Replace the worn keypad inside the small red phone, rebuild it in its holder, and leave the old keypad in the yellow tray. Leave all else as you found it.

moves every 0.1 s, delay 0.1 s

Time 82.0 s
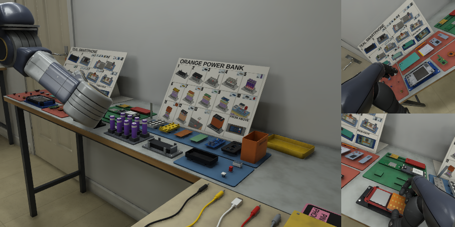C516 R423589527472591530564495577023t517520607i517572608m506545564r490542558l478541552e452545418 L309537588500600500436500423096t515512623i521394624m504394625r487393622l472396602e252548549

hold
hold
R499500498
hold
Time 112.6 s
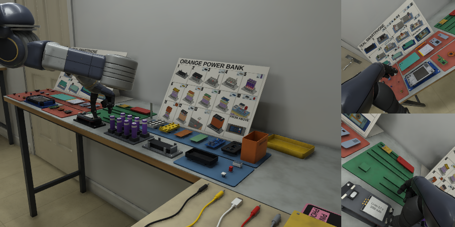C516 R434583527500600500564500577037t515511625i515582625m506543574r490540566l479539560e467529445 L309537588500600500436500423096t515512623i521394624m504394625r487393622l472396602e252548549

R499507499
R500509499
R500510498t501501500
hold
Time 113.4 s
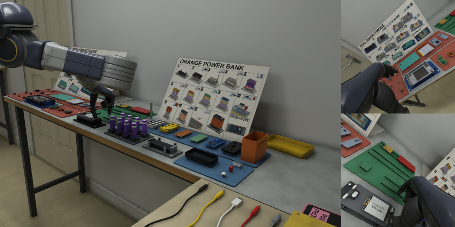C516 R434584527498600499564502577037t514511624i515582625m506543574r490540566l479539560e467529445 L308537587500600500436500423096t515512623i521394624m504394625r487393622l472396602e252548549

R501501498
R501494499e501495501
R504493504
R507496508t500499500
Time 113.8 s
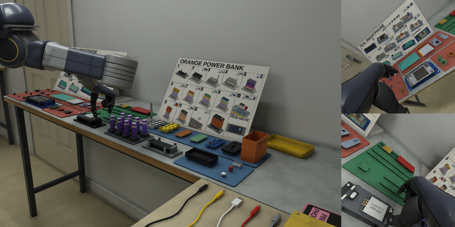C516 R435582528499600500564501577036t517512625i515582625m506543574r490540566l479539560e467528446 L309537588500600500436500423096t515512623i521394624m504394625r487393622l472396602e252548549

R507499509t499499500
R507499508
R504501505
R501503501t499500500
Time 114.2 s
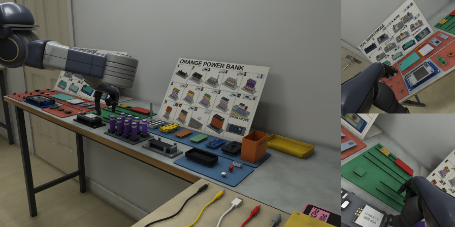C516 R438582531500600500564500577037t516512625i515582625m506543574r490540566l479539560e467528447 L309537588500600500436500423096t515512623i521394624m504394625r487393622l472396602e252548549

R499504499
R500505499
R500505499
R500507498
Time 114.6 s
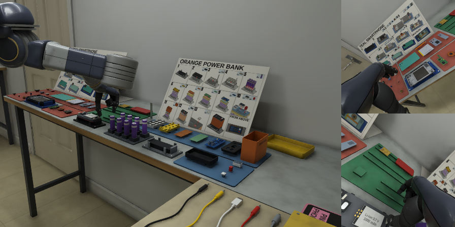C516 R437583532500600500564500577037t515512624i515582625m506543574r490540566l479539560e467529447 L308537588500600500436500423096t515512623i521394624m504394625r487393622l472396602e252548549

R500509498
R501510498
Rt501500500
hold
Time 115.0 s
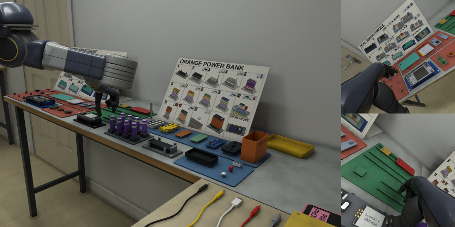C516 R437583532499600500564501577037t514511624i515582625m506543574r490540566l479539560e467529447 L308537587500600500436500423096t515512623i521394624m504394625r487393622l472396602e252548549

hold
R504501503t501503501i500497500e501497503
R510495510t501508500i500492499m500500498r500500498l500500498
R520494524t501514499i501488499m500500497r500500497
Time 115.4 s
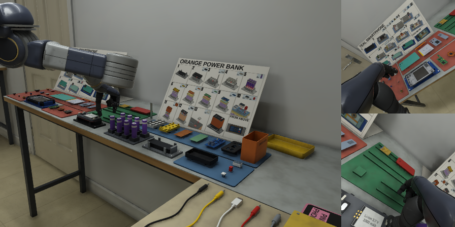C516 R440583534499600499564501577033t515513624i515579625m506543573r490540566l479539559e468528448 L309537588500600500436500423096t515512623i521394624m504394625r487393622l472396602e252548549

R527496534t500499500i500502500m500500501r500500501l500500501e501495516
R530498539r500500502l500500501e501495520
R531498540e500496522
R531499540e499497524
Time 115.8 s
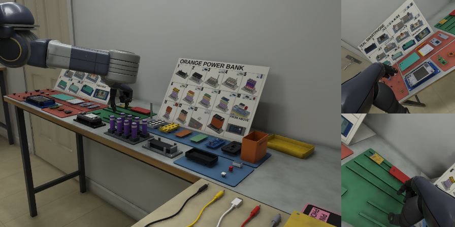C516 R453582550499600499564501577034t515514624i515581625m506543574r490540566l478539559e468526457 L309537588500600500436500423096t515512623i521394624m504394625r487393622l472396602e252548549

R531499540e497499527
R530499540e496498528
R529500537
R520506525
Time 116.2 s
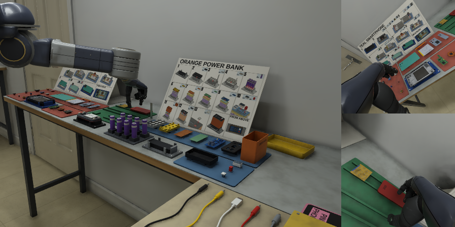C516 R467582567500600499564501577035t515513624i515581625m506543574r490540566l478539559e467525469 L309537588500600500436500423096t515512623i521394624m504394625r487393622l472396602e252548549

R510512512
R503509504
hold
R500500499
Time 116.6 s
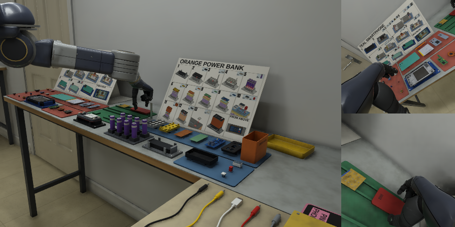C516 R470586570500600500564500577035t515513624i515581625m506543574r490540566l478539559e466527472 L309537588500600500436500423096t515512623i521394624m504394625r487393622l472396602e252548549

hold
R500501499500499500500
R499506498
R500510498500500500500
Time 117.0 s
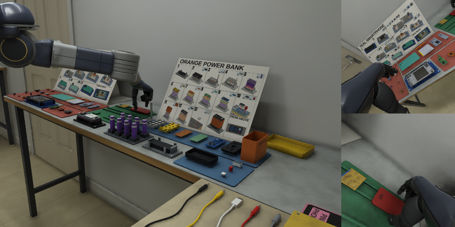C516 R469587570500600500564500577035t515513624i515581625m506543574r490540566l478539559e466528471 L309537588500600500436500423096t515512623i521394624m504394625r487393622l472396602e252548549

R500509498
R500505498
R500502499
R500501499
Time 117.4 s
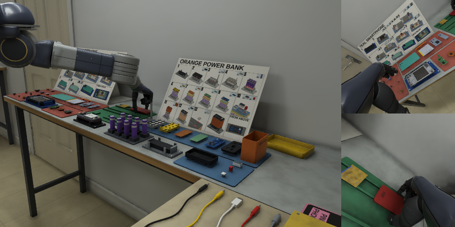C516 R470590570500600500564500577035t515513624i515581625m506543574r490540566l478539559e465530471 L309537588500600500436500423096t515512623i521394624m504394625r487393622l472396602e252548549

hold
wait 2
Rt500507500i500492500
Ri500488500
hold
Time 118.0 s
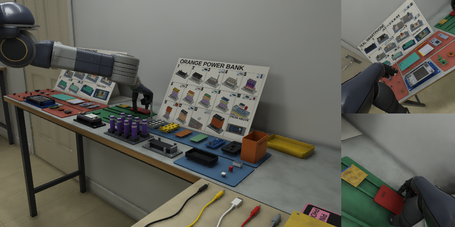C516 R470590570500600500564500577030t515516624i515577625m506543574r490540566l478539559e465530471 L309537588500600500436500423096t515512623i521394624m504394625r487393622l472396602e252548549

Rt500503500i500499500
Rt500510499i501495499m500500498r500500498l501500499
Rt501515498i502489498m500500497r500500497l501500497
R500499499t501515497i502486497m500500497
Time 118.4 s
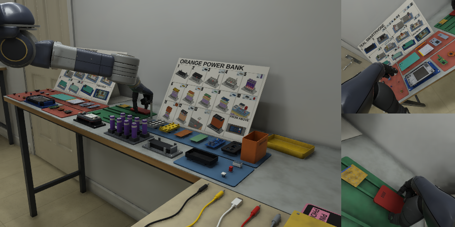C516 R470590570500600500564500577027t515518625i515576626m506543572r490540564l479539558e465530471 L309537588500600500436500423096t515512623i521394624m504394625r487393622l472396602e252548549

R500497499t501516497i501484497m500500497r500500497
R500493499m500500497r500500497l501500498
R500490499m500500497l501500498e501493502
R497484497m500500497r500500497l500500498e502489500
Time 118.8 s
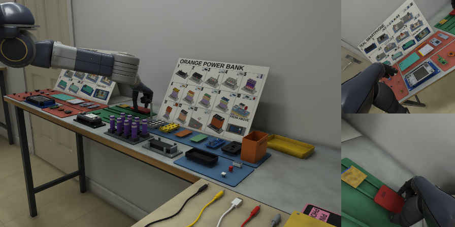C516 R470588570500600500564500577027t515518624i515575625m506544569r490540561l479539555e466528471 L309537588500600500436500423096t515512623i521394624m504394625r487393622l472396602e252548549

R492476493m500500497l500500498e503487497
R483477485e504489491
R471488474501501501500m500500497r500501497l500501498e504497484
R463496467e504502480
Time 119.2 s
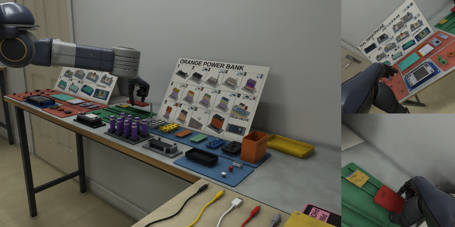C516 R460580562499600501564500576027t515518624i514575625m506544565r491541558l479540553e467524467 L309537588500600500436500423096t515512623i521394624m504394625r487393622l472396602e252548549

R461499465500500501500e503502483
R460500465m500501498r499501499l500501499e502503486
R460500466500500501500e501503489
R460500466e500504493
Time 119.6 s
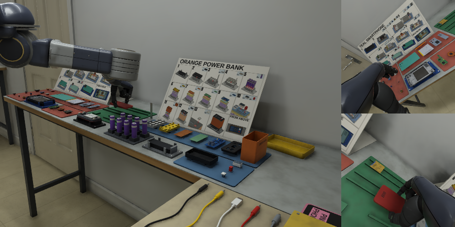C516 R444580550499600502564499577027t515518624i514575625m506544563r490541557l478541552e468526460 L309537588500600500436500423096t515512623i521394624m504394625r487393622l472396602e252548549

R460501465500500501500r500502499l500501499e500505495
R460501465e500506499
R461501466500500501500e499507504
R466502470e498508507
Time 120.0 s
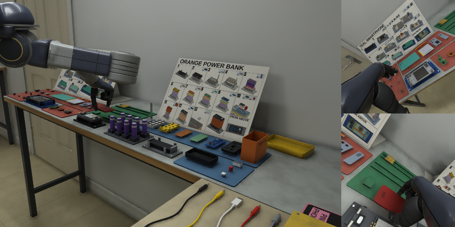C516 R426580536498600503565499576027t515518624i514575625m506545563r490543556l478542551e468528459 L309537588500600500436500423096t515512623i521394624m504394625r487393622l472396602e252548549

R475505478e498508508
R485507487499499501500
R493506494
R499504498
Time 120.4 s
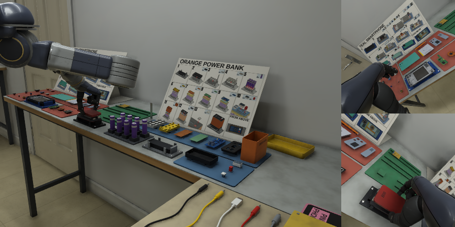C516 R419582530497600502564500577027t515518624i514575625m506545563r490543556l478542551e467531461 L309537588500600500436500423096t515512623i521394624m504394625r487393622l472396602e252548549

hold
hold
hold
R500500499
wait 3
R500500500
R500501500
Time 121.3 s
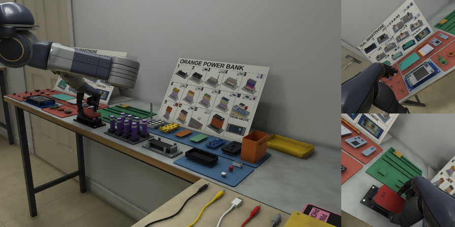C516 R419583530497600502564501577027t515518624i514575625m506545563r490543556l478542551e467531461 L309537588500600500436500423096t515512623i521394624m504394625r487393622l472396602e252548549

hold
R499502499
R499502499
R499502500
